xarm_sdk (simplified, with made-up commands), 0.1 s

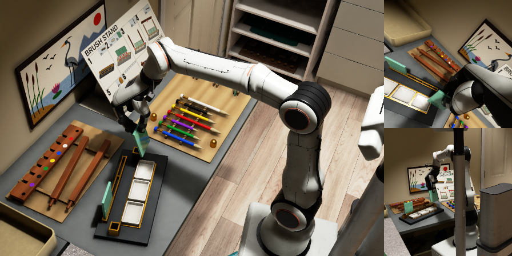R 581 -117 1073, -23 3 -97, 97 1 -23, 1, tips 21 55 176, 33 77 178, 9 77 178, -15 61 79, -31 60 72. Base. Camera 221 838 2159, 13 -67 -73, -96 -26 7
arm.set_servo_cartesian([581.1, -116.6, 1072.7, -166.5, -1.9, 90.3])
arm.set_gripper_position(5)
arm.move_thumb(21.0, 55.1, 175.6)
arm.move_index(33.1, 77.1, 177.9)
arm.move_middle(8.7, 77.4, 177.6)
arm.move_ring(-14.5, 61.3, 79.4)
arm.move_little(-31.3, 59.6, 72.5)
base.move(0.0, 0.0, 0.0)

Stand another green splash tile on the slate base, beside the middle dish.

arm.set_servo_cartesian([597.0, -64.7, 1075.1, -165.3, -2.9, 92.2])
arm.set_gripper_position(0)
arm.move_thumb(24.8, 82.9, 164.5)
arm.move_index(30.0, 61.9, 171.8)
arm.move_middle(7.4, 63.7, 170.9)
arm.move_ring(-14.9, 61.8, 79.0)
arm.move_little(-30.7, 59.5, 72.5)
base.move(-0.1, 0.0, 0.0)
